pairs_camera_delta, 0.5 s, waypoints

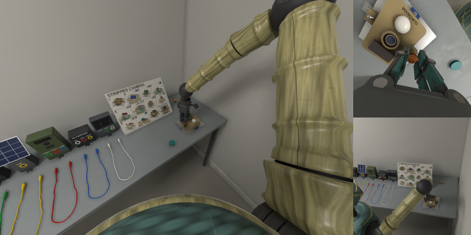R 55 12 841, 0 74 67, -44 60 -67, 22. Base. Head -14 42. Camera 652, 0 -74 -67

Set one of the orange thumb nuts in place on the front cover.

position x=+1 y=+3 z=+0 rotation rx=+0.0 ry=+0.0 rz=+0.1 grip=+10 | base forward=+0 left=+0 turn_left=+0.0
